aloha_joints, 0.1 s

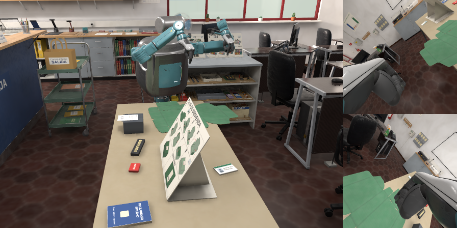R joints 110 22 -58 95 62 -110 60, 563 -95 335, 0 0 -100, 100 0 0, 0, tips 22 45 81, 17 50 125, 6 44 75. L joints 97 74 -38 126 88 -104 47, 428 330 320, 0 -1 -100, -100 2 0, 0, tips 22 -44 81, 17 -47 124, 6 -44 75. Torso joints 205. Base. Camera 2019 -1055 715, -80 46 -39, 50 87 0
[1.701, 1.285, -0.664, 2.202, 1.534, -1.821, 0.812, 0.00, 0.022, -0.044, 0.081, 0.017, -0.047, 0.124, 0.006, -0.044, 0.075, 1.912, 0.381, -1.013, 1.659, 1.082, -1.915, 1.050, 0.00, 0.022, 0.045, 0.081, 0.017, 0.050, 0.125, 0.006, 0.044, 0.075, 0.205, 0.000, 0.000, 0.000]

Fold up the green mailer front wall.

[1.611, 1.259, -0.693, 2.289, 1.485, -1.680, 0.815, 0.00, 0.021, -0.044, 0.081, 0.018, -0.048, 0.124, 0.007, -0.043, 0.075, 1.906, 0.509, -1.134, 1.711, 1.068, -1.754, 1.054, 0.00, 0.021, 0.045, 0.080, 0.018, 0.048, 0.124, 0.006, 0.044, 0.075, 0.205, 0.000, 0.000, 0.000]
